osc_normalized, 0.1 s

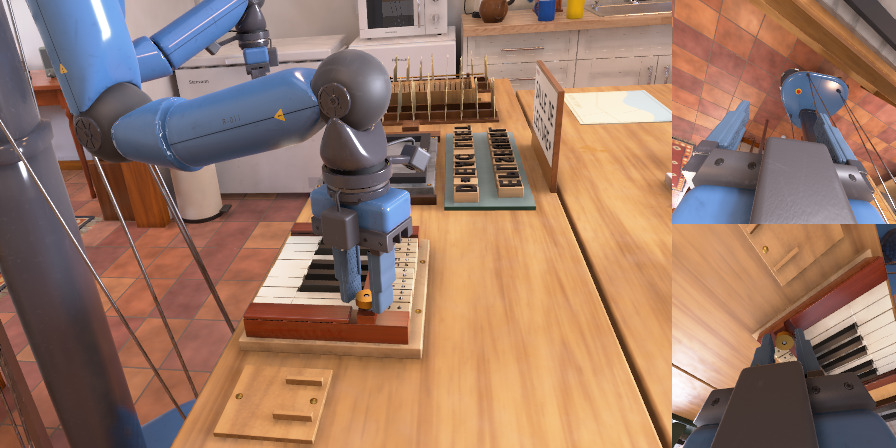R 365 -426 953, 0 0 -100, -68 73 0, 31. L 300 300 1010, 0 0 -100, 0 -100 0, 94. Base. Camera 267 -950 1294, 12 89 -43, 98 -17 -9

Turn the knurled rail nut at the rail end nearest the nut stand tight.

[0.001, 0.000, -0.003, 0.000, 0.001, 0.329, 0.33, 0.000, 0.000, 0.000, 0.000, 0.000, 0.000, -1.00, 0.000, 0.000, 0.000]
